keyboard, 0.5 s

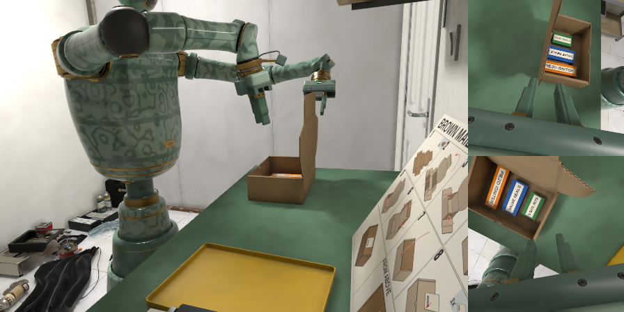R 68 107 854, 21 98 7, 32 0 -95, 30. L 282 126 1139, -27 74 -61, -93 -3 37, 27. Base. Camera 349, -1 23 97, 100 6 0

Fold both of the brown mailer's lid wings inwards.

R> d5 r5 s37 q20 j1 L> d2 f2 s7
